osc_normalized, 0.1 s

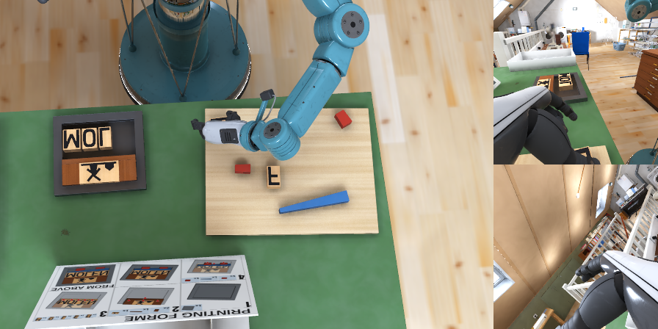R 550 -9 529, 64 77 1, 77 -64 1, 96, tips 15 -12 123, 21 106 124, 4 106 125. L 416 300 77, -46 -40 -79, -65 76 -1, 44, tips 15 -6 124, 16 -87 125, 7 -43 74. Base. Camera 906 518 1492, -29 -7 -96, -42 91 6

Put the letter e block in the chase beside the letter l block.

[0.000, 0.000, 0.000, 0.000, 0.000, 0.000, -1.00, 0.000, 0.000, 0.000, 0.000, 0.000, 0.000, 0.000, 0.000, 0.000, -0.018, 0.022, -0.059, -0.009, 0.007, -0.042, 0.08, 0.000, 0.000, 0.000, 0.000, 0.000, 0.000, 0.000, 0.000, 0.000, 0.000, 0.000, 0.000]
